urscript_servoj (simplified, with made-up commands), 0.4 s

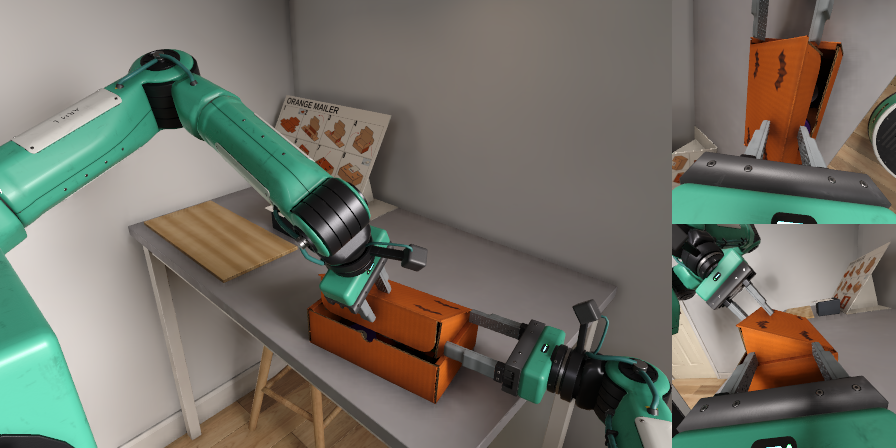R joints 53 42 -59 79 -28 70 -91, 622 -137 81, -16 99 -2, 99 16 0, 80. L joints 110 12 -107 110 -105 81 19, 554 -18 117, 50 9 -86, -85 -14 -50, 41. Torso joints 516. Base. Camera 122 -395 525, 62 65 -44, 72 -69 -2
right: servoj([0.9304, 0.7397, -1.0277, 1.3758, -0.4805, 1.2150, -1.5840])
right: rq_move(69)
left: servoj([1.9181, 0.2180, -1.8695, 1.9152, -1.8351, 1.4069, 0.3293])
left: rq_move(160)
set_torso([0.516])
set_base([0.000, 0.000, 0.0000])

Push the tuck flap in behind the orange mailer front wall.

right: servoj([0.9310, 0.7415, -1.0388, 1.3667, -0.5045, 1.2157, -1.5944])
left: servoj([1.8671, 0.2427, -1.8225, 1.8341, -1.6368, 1.3879, 0.1861])
left: rq_move(122)
set_base([0.000, 0.000, -0.0001])
